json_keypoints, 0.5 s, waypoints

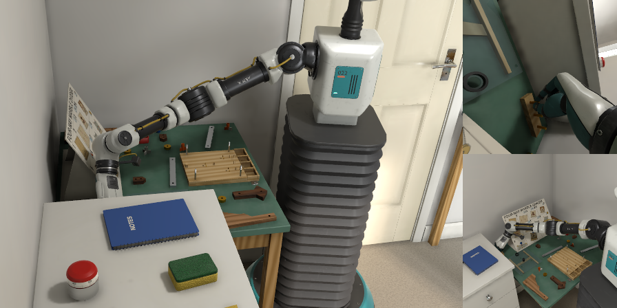R 439 -707 44, 25 -34 -91, 80 60 0, 0, tips 15 38 125, 16 54 126, 6 44 70, -10 40 62, -21 39 56. Base. Camera 1659 -367 978, -87 1 -49, -2 100 6
{"arm": {"points": [408.3, -666.2, 152.6, 430.8, -712.5, 43.7, 446.8, -700.5, 43.7], "thumb": [14.9, 37.9, 124.5], "index": [16.2, 54.4, 126.2], "middle": [6.1, 43.8, 70.5], "ring": [-9.6, 40.4, 62.4], "little": [-21.2, 39.2, 56.1]}, "base": [0.0, 0.0, 0.000]}

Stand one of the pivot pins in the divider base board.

{"arm": {"points": [404.6, -658.2, 202.3, 430.6, -703.5, 93.7, 446.4, -689.5, 93.7], "thumb": [15.7, 44.4, 122.8], "index": [17.2, 47.8, 124.2], "middle": [6.1, 43.7, 69.3], "ring": [-9.7, 41.0, 61.7], "little": [-20.6, 39.7, 55.3]}, "base": [0.2, -0.3, 0.001]}
